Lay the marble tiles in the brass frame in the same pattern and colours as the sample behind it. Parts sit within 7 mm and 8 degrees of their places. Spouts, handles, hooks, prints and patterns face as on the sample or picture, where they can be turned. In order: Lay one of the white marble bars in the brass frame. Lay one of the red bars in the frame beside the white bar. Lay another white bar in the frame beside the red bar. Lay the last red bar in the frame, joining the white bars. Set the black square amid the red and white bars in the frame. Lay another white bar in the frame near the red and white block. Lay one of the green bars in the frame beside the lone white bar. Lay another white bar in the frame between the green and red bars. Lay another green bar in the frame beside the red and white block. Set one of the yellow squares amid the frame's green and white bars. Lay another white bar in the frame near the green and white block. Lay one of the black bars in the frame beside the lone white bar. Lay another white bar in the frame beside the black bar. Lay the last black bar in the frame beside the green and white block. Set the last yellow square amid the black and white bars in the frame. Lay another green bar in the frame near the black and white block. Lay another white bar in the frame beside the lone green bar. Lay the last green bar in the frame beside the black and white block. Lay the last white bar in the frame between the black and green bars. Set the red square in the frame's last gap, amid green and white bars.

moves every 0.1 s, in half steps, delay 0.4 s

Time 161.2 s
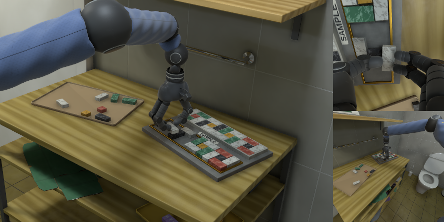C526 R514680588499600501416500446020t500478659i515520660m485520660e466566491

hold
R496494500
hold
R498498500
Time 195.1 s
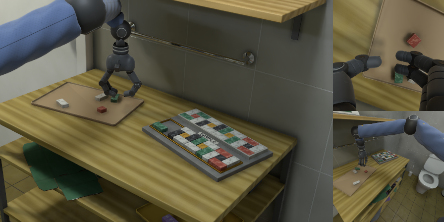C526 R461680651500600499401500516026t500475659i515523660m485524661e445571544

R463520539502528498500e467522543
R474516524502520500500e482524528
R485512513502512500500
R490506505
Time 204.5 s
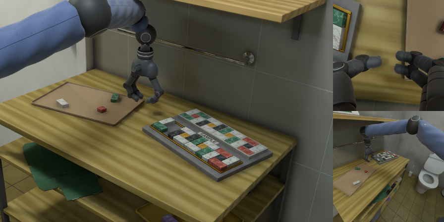C526 R484680641500600500413500550025t500475659i515523660m485523660e450571536

R435518566500472500500
R446522555500474500500
R457522542502478500500
R472518524502484498500
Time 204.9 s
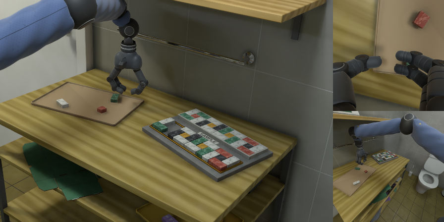C526 R467680658500600500404500530025t500475659i515523660m485523660e439570551

R481512514502490498500
R491504507
hold
hold
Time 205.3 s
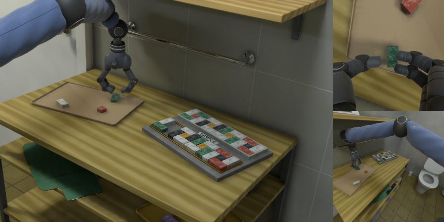C526 R457686669499600500401499512025t500475659i515523660m485523660e430574562

hold
R496504498
R494512499500498500500
R494516499
R496514498
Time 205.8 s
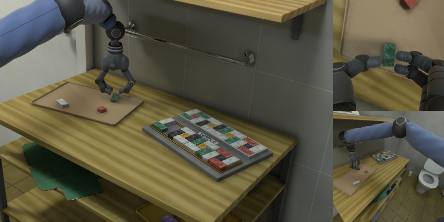C526 R456687671500600500400500509025t500475659i515523660m485523660e429575564

R496512498
R498506498
R498502500
R498498500t500506500i500496500m500495500
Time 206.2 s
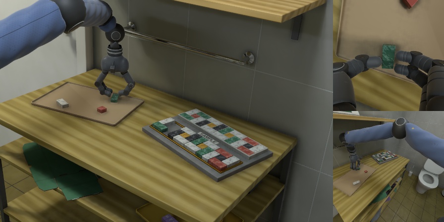C526 R455690671500600500400500508025t500475659i515523660m485523660e429577564

Ri500495500
Rt500506500i500495500m500495500
Rt500500499i500499499m500499499
Rt500501498i500498498m500498498
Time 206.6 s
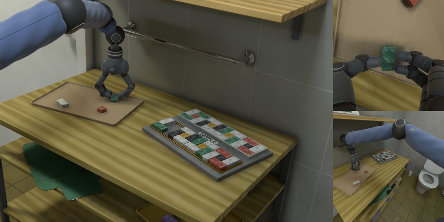C526 R455692671500600500400500508025t500475659i515523660m485523660e430578564

Rt500502498i500497498m500497498
Rt500503498
hold
hold
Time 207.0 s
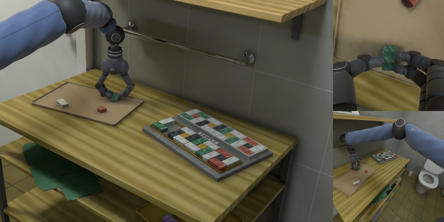C526 R455692671500600500400500508020t500478659i515521661m485520661e430578564

R498494498
R498492498
R496488498
R496484500
R498480500
R498478498
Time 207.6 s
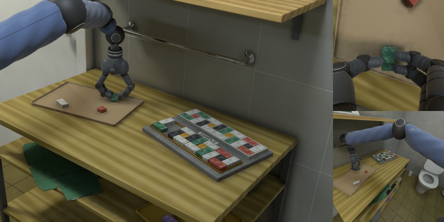C526 R455692671500600500400500508020t500478659i515520660m485520660e430578564

R503474492500498500500
R511472485500494500500
R522472474500488500500e505482490
R533476463500484500500e511480483
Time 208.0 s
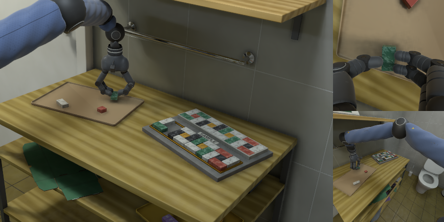C526 R455689671500600500400500508020t500478659i515520660m485520660e429576564

R546478450500480500500e524486470
R557480441500480500500e539502459
R565484434500480500500e542504454
R566490430500478500500
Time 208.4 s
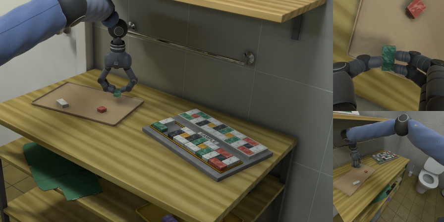C526 R459684667500600500400500501020t500478659i515520660m485520660e431572561

R568492430498478500500
R566494430498478500500e538514455
R568496428500480500500
R570498428500480500500
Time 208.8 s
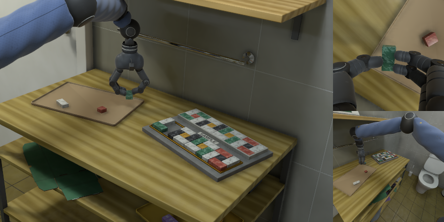C526 R473681654500600501401500486020t500478659i515520660m485520660e439569550

R568496430500478500500
R566496430498478498500e525510462
R566496428498480498500e529518459
R566498430500480500500e525514462
